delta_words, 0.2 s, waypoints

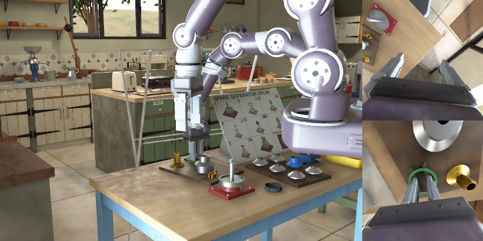R 56 442 1466, 1 100 0, -80 0 -60, 24. L 20 203 992, 0 100 0, -38 0 -93, 94. Base. Camera 1315, 0 20 98, 100 1 0

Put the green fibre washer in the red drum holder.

R up 1 tipaway 0 L right 0 B500500500
